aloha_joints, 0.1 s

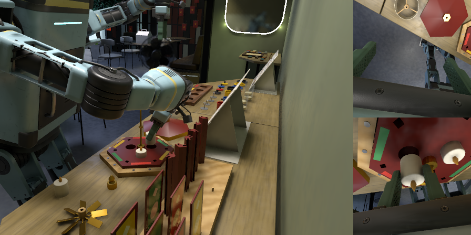R joints 84 11 -90 78 97 -89 76, 384 2 77, -43 6 -90, -16 -99 1, 34. L joints 128 70 -88 114 -70 110 -132, 362 363 390, 0 0 -100, 0 -100 0, 110. Torso joints 497. Base. Camera 533 -796 468, -7 93 -37, 99 9 4
[2.241, 1.223, -1.528, 1.991, -1.228, 1.926, -2.308, 1.00, 1.461, 0.185, -1.570, 1.368, 1.699, -1.559, 1.331, 0.31, 0.497, 0.000, 0.000, 0.000]

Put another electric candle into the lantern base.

[2.241, 1.223, -1.528, 1.990, -1.228, 1.926, -2.308, 1.00, 1.455, 0.177, -1.573, 1.349, 1.694, -1.556, 1.319, 0.22, 0.496, 0.000, 0.000, 0.000]
